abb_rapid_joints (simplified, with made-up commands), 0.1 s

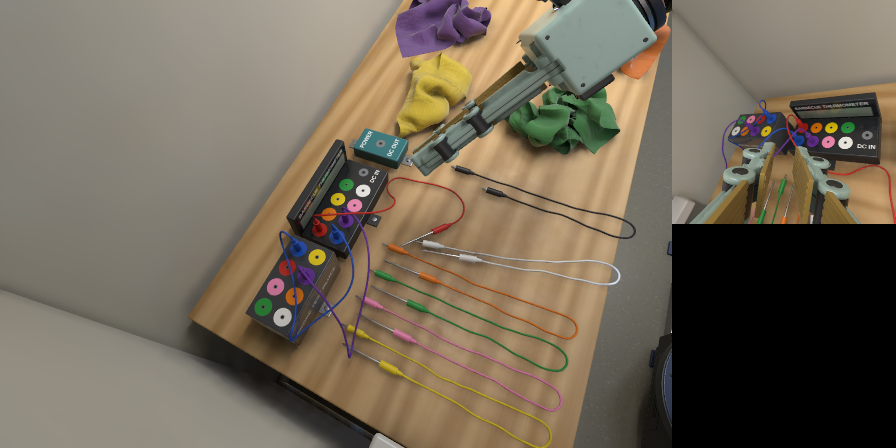R joints 6 44 114 -68 -43 -111, 918 127 201, 57 58 -59, 21 -79 -57, 24. Torso joints 183. Base. Camera 825 453 615, 34 -36 -87, -87 -47 -14
MoveAbsJ [5.6,44.5,114.2,-67.7,-42.8,-110.6], v10, fine, tool0;
g_MoveTo 24.3;
Set_torso [182.8];
Set_base [0.0,0.0,0.0];

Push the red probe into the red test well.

MoveAbsJ [9.1,46.5,115.0,-72.2,-51.7,-127.8], v200, fine, tool0;
Set_base [0.0,0.1,0.0];
